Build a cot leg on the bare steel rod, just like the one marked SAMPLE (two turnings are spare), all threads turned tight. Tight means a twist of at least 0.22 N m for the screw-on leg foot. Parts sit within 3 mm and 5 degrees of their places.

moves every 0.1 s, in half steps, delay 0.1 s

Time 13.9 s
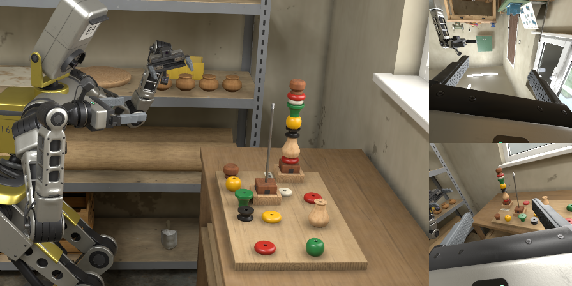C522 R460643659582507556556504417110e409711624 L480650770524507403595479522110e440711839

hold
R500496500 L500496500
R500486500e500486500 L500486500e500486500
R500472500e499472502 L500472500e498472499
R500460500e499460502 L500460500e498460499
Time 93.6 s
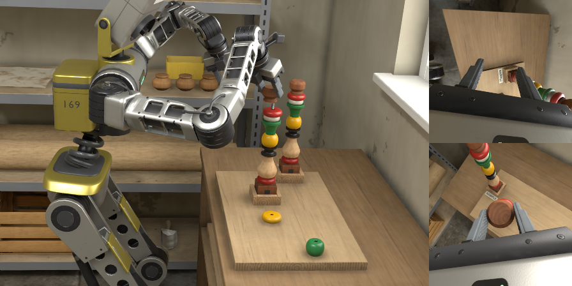C522 R553640698538580546577500436046e511636615 L529658770542588524590463477061e478615823

R511508512
R503514503
R500520500
R498522499
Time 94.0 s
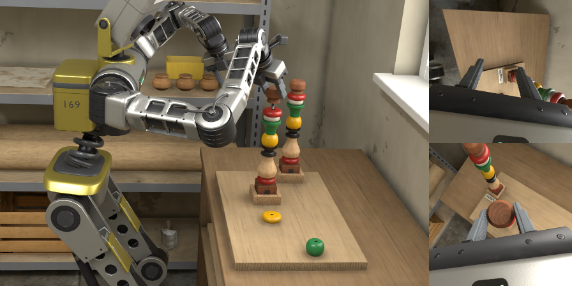C522 R555643700539580546577500436046e512637618 L529658770542588524590463477061e478615823

R500516500
hold
R500500500
hold
R500500500
R500504500
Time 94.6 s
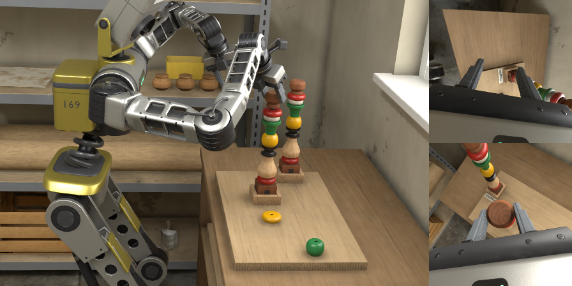C522 R555645700538580546577500436046e512639617 L529658770542588524590463477061e478615823

R500510500500500500516
hold
hold
hold
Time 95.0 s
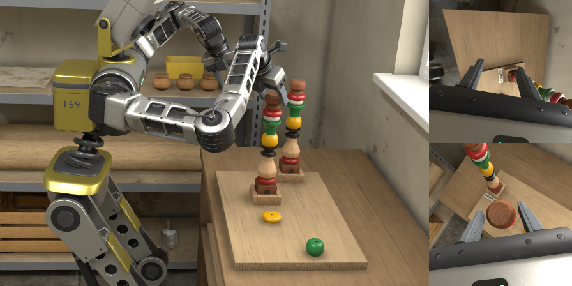C522 R555646700538580546577500436062e512639617 L529658770542588524590463477061e478615823

hold
R500502500497500503500
R500504500491500508500
R498504499482500515500
R498504499476500522500
R499504497472500522500
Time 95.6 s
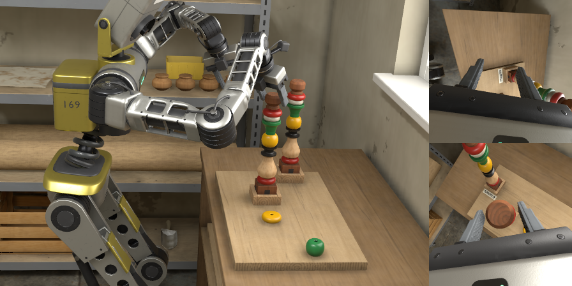C522 R555647700533585541577500436062e513637620 L529658770542588524590463477061e478615823

R497506497470500522500
R497504497471500524500e508448547
R497504497471500524500e502436545
R497502497472500522500e499442548
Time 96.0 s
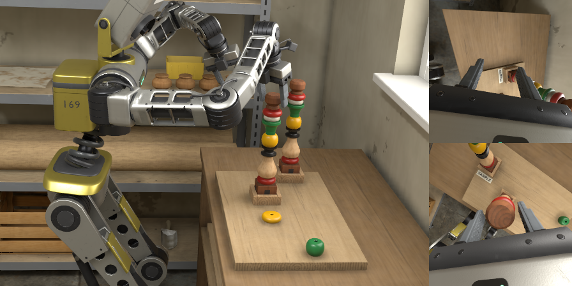C522 R554648699517596521577500436062e516628630 L529658770542588524590463477061e479615823

R497502497474500521500e500454552
R499500497480502517500
R500500500486494510500e495476528
R500502500492454504500e490464511
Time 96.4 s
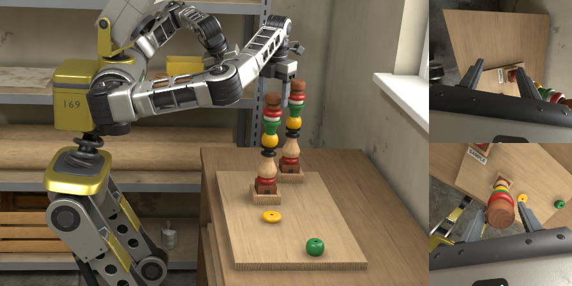C522 R554649699502600503577500436062e516618640 L529658770542588524590463477061e478615823

R500500500498412499500e491468501
R501498498500392500500
R500500500500388500500e496490499
R500502500500386500500
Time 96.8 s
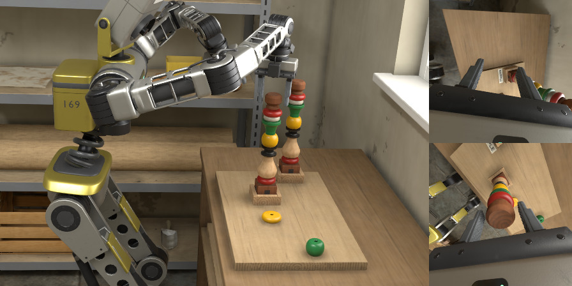C522 R554649699500600500599500484062e515613642 L529658770542588524590463477061e478615823

R500500500500386500500
R500500500502388501500
R500500500500396500500
R500500500500434500500
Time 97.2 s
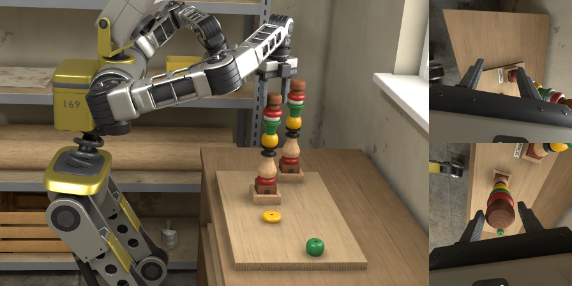C522 R554649699500600500578500562062e515613642 L529658770542588524590463477061e478615823

R500500500500474500500
hold
R500500500500500500460
R500500500500502500460
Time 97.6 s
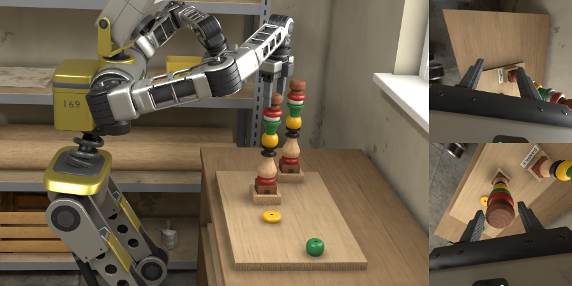C522 R554649699500600500556500583062e515614641 L529658770542588524590463477061e478615823

R500500500500502500460
R500500500500500500490
R500500500500506500490e496490499
R500500500500542500490e490474499
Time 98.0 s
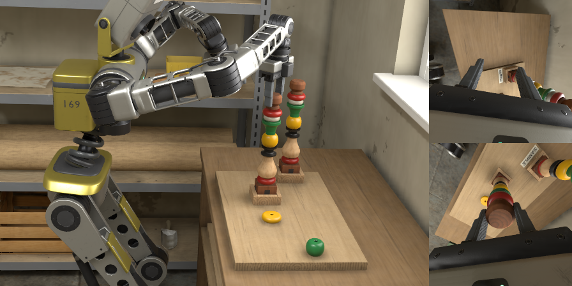C522 R554649699500600500556500583047e515614641 L529658770542588524590463477061e478615823

R500500500500582500500
R500500500500600500500
R500500500500604500500
R500500500500604500500
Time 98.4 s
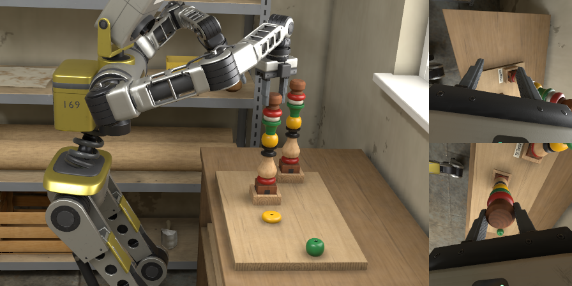C522 R554649699500600500589500546047e513610641 L529658770542588524590463477061e478615823

R500500500500604500500
R500500500500604500500e495484503
R500500500500604500500
R500500500500604500500
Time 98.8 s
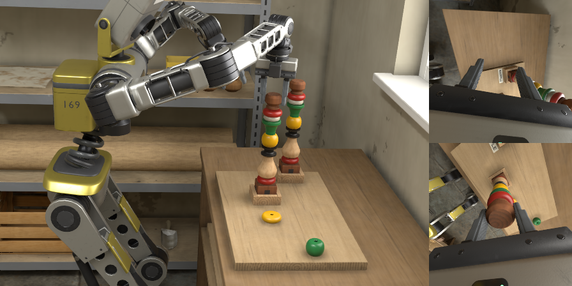C522 R554649699500600500596500471047e512608641 L529658770542588524590463477061e478615823

R500500500500604500500
R502500501500604500500
R500500500500604500500
R500500500500604500500e491482503
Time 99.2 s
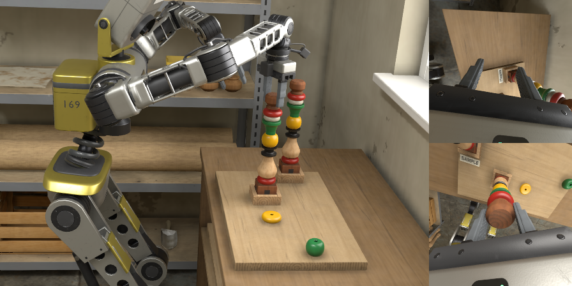C522 R554649699500600500549500413047e511605642 L529658770542588524590463477061e478615823

R500500500500604500500
R500500500500604500500
R500500500500604500500
R500500500500604500500
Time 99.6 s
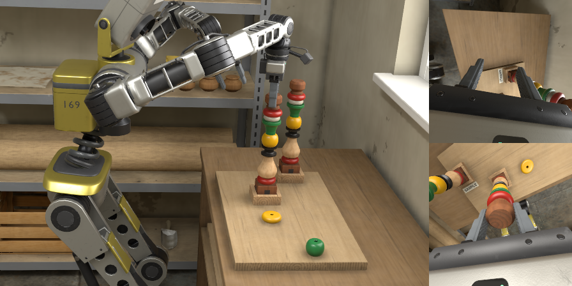C522 R554649699500600500474500403047e510602642 L529658770542588524590463477061e478615823

R502500501500604500500
R500502500500602500500
R500502500500602500500e487478506
R500500500500604500500
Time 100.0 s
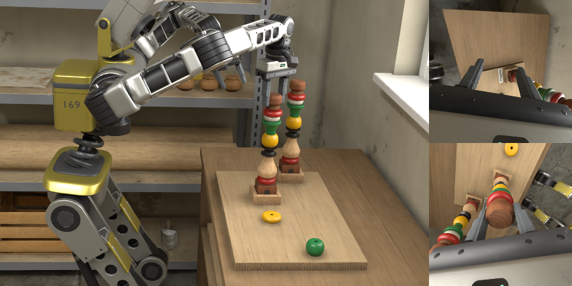C522 R554649699500600500415500448047e508599643 L529658770542588524590463477061e478615823

R501500498500598500500
R501500498500562500500
hold
hold
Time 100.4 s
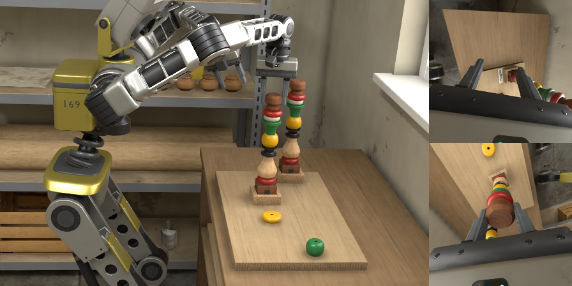C522 R554649699500600500400500510047e506595645 L529658770542588524590463477061e479615823

R500500500500500500500
R500500500500500500516
hold
hold
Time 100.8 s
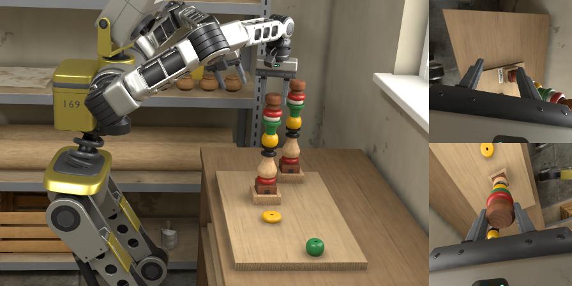C522 R554649699500600500401500511060e506595645 L529658770542588524590463477061e478615823

hold
R500500500500492500500
R500500500500456500500
R500500500500418500500
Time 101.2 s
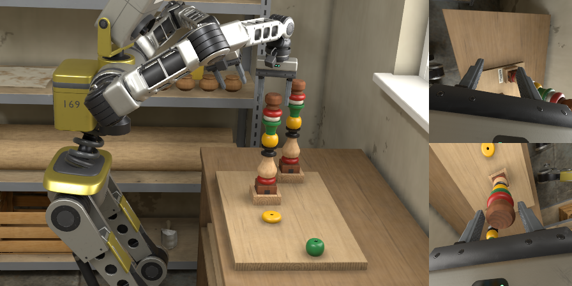C522 R554649699500600500400500505063e506595645 L529658770542588524590463477061e478615823

R500500500500398500500
R500500500500394500500
R502500501500394500500
R500502500500394500500
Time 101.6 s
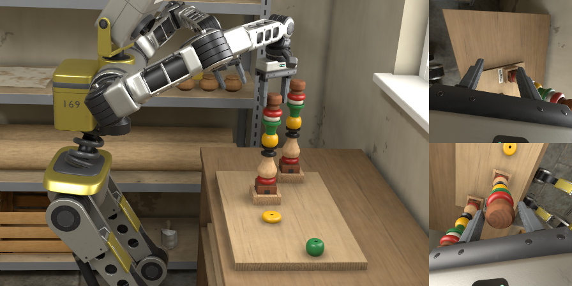C522 R554649699500600500423500436063e508599643 L529658770542588524590463477061e478615823

R500500500501394498500
R500500500500394500500
R500500500500394500500
R500502500500394500500
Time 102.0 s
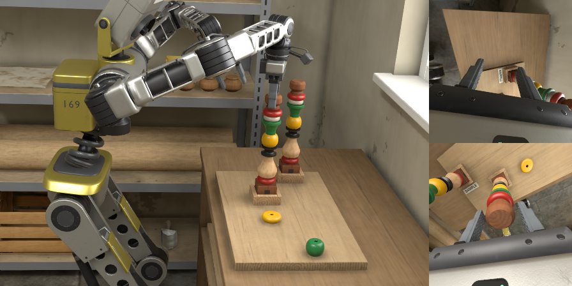C522 R554649699500600500491500400063e510602642 L529658770542588524590463477061e478615823

R500500500500394500500e503508497
R500500500500394500500
R500500500500394500500
R500500500500394500500
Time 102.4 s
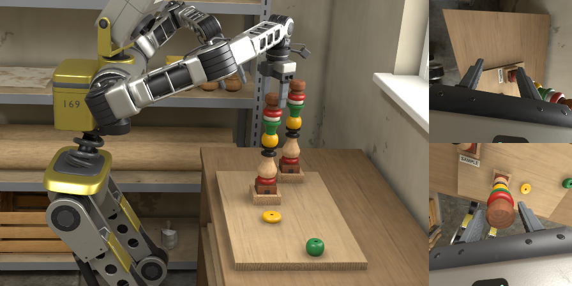C522 R554649699500600500564500423063e511605642 L529658770542588524590463477061e478615823

R500500500500392500500
R500500500500392500500
R500500500500394500500
R500500500500394500500
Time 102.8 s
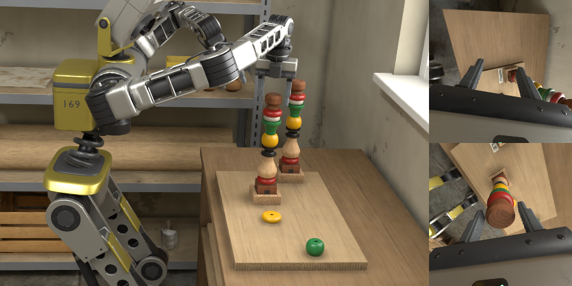C522 R554649699500600500600500492063e513608641 L529658770542588524590463477061e478615823

R500500500500394500500
R500500500500394500500
R500500500500394500500
R500500500500400500500
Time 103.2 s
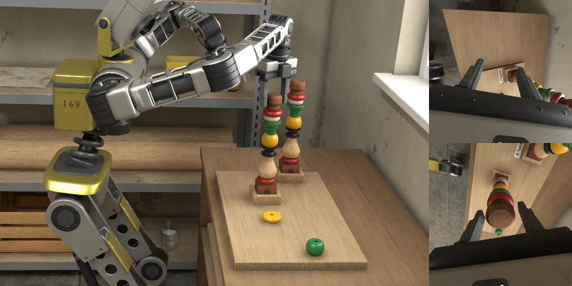C522 R554649699500600500576500564063e514611641 L529658770542588524590463477061e478615823

R500500500500438500500
R500502500500478500500
R500500500500496500500
R500500500500500500460
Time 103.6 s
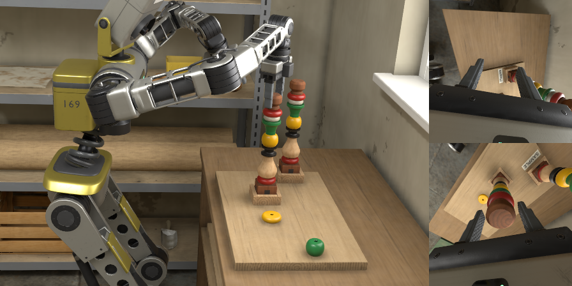C522 R554649699500600500547500588063e514612641 L529658770542588524590463477061e478615823

R500500500500500500460
R499500502500500500460
R500500500500500500490
R500500500500508500490
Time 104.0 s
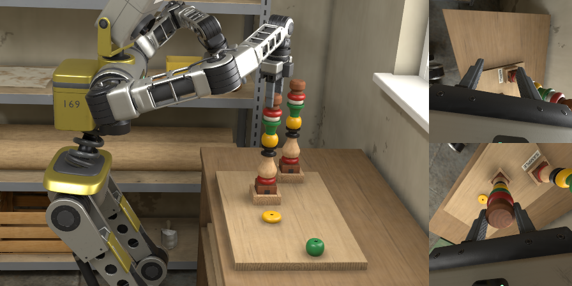C522 R554649699500600500547500588047e514612641 L529658770542588524590463477061e478615823

R500500500500546500490e496488501
R500500500500588500500
R500500500500608500500
R500500500500612500500
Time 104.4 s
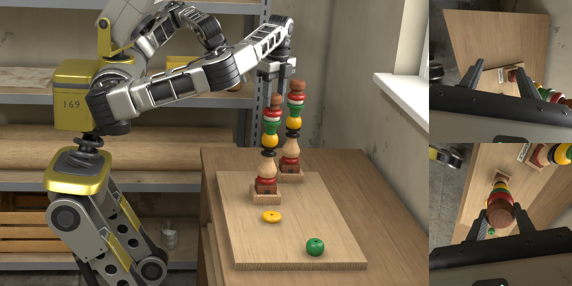C522 R554649699500600500580500561047e514611641 L529658770542588524590463477061e478615823

R500500500500612500500
R500500500500612500500
R500500500500612500500
R500500500500612500500
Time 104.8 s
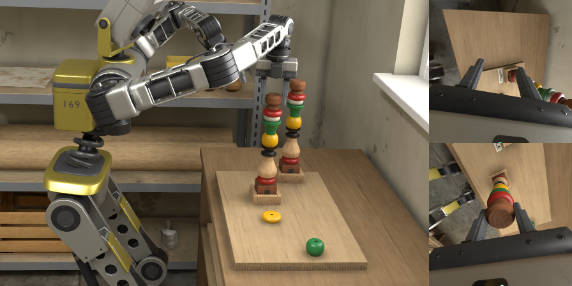C522 R554649699500600500598500482047e513609641 L529658770542588524590463477061e478615823

R500500500500612500500e491482501
R500500500500612500500
R500500500500612500500
R500500500500612500500
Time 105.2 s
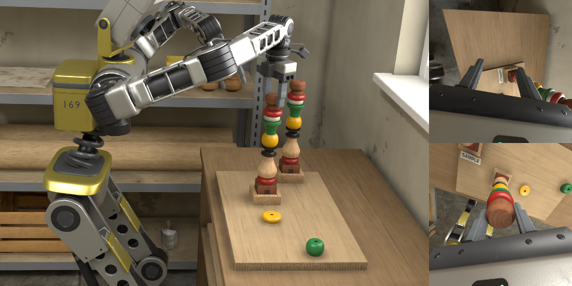C522 R554649699500600500554500416047e511606642 L529658770542588524590463477061e478615823

R500500500500612500500
R500500500500612500500
R502500501500612500500
R502500501500612500500e490480505
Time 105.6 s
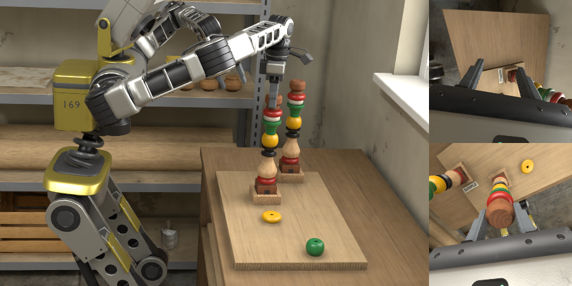C522 R554649699500600500474500403047e510603642 L529658770542588524590463477061e478615823

R500500500500612500500
R500500500500612500500
R500500500500612500500
R500500500500612500500
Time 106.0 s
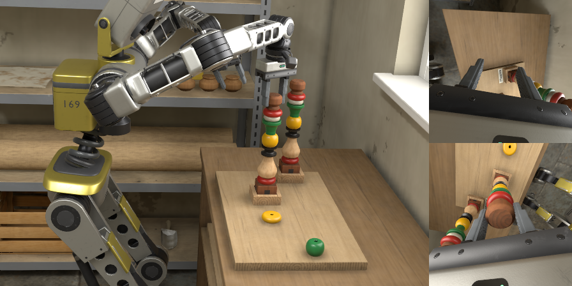C522 R554649699500600500411500454047e508599643 L529658770542588524590463477061e479615823

R500500500500612500500
R501500498500604500500
R501500498500566500500
R500500500500526500500
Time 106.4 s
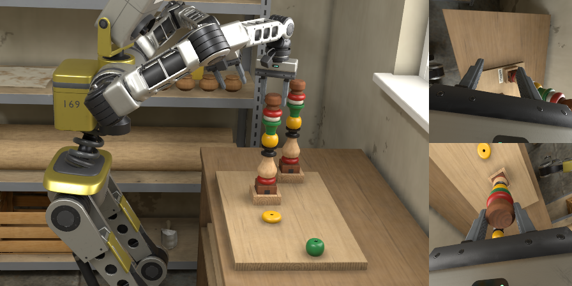C522 R554649699500600500404500528047e506595645 L529658770542588524590463477061e478615823

hold
hold
R500500500500498500515
hold
